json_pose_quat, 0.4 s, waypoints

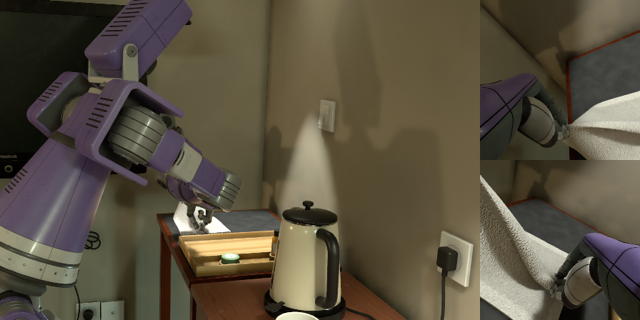R 462 212 21, 10 19 -98, 98 -20 7, 0, tips 17 37 123, 17 56 124, 7 44 63, -10 42 56. L 515 382 145, -8 0 -100, -100 -5 8, 0, tips 15 -37 124, 17 -52 124, 7 -45 62, -10 -43 56. Base. Camera -378 -1184 531, 57 80 -18, 82 -57 4
{"right": {"position": [0.462, 0.212, 0.021], "rotation": [0.041, -0.767, -0.632, -0.102], "gripper": 0.000, "thumb": [0.017, 0.037, 0.123], "index": [0.017, 0.056, 0.124], "middle": [0.007, 0.044, 0.063], "ring": [-0.010, 0.042, 0.056]}, "left": {"position": [0.515, 0.382, 0.145], "rotation": [0.026, 0.725, -0.688, -0.028], "gripper": 0.000, "thumb": [0.015, -0.037, 0.124], "index": [0.017, -0.052, 0.124], "middle": [0.007, -0.045, 0.062], "ring": [-0.010, -0.043, 0.056]}, "base": [0.000, 0.000, 0.000]}

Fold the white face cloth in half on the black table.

{"right": {"position": [0.462, 0.211, 0.025], "gripper": 0.001, "thumb": [0.017, 0.052, 0.118], "index": [0.019, 0.039, 0.117], "middle": [0.007, 0.045, 0.063], "ring": [-0.010, 0.043, 0.055]}, "left": {"thumb": [0.017, -0.055, 0.117], "index": [0.019, -0.038, 0.118], "middle": [0.007, -0.045, 0.063], "ring": [-0.010, -0.042, 0.056]}, "base": [-0.001, 0.000, 0.000]}
